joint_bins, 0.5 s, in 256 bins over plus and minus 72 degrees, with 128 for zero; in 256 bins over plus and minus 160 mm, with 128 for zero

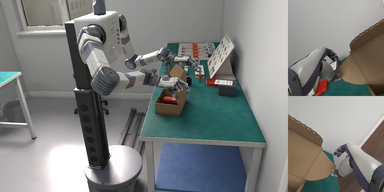R joints 59 54 -97 124 -20 -71 106, 543 -173 183, 58 7 -81, 82 -7 57, 50, tips 11 15 124, 23 80 126, 6 80 125, -10 40 66, -22 39 60. L joints 4 24 -19 119 -1 -44 31, 570 161 184, 56 -16 -81, -82 7 -57, 51, tips 11 -14 124, 24 -80 126, 6 -79 126, -10 -41 66, -22 -39 60. Torso joints 788. Base. Camera 665 -1367 764, -24 86 -44, 97 24 -6

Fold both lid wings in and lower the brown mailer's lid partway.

125 127 127 131 124 124 129 135 131 128 129 128 128 128 128 128 128 128 128 128 128 128 128 122 128 128 132 127 130 128 135 132 128 128 128 128 128 128 128 128 128 128 128 128 128 128 128 128 128 128
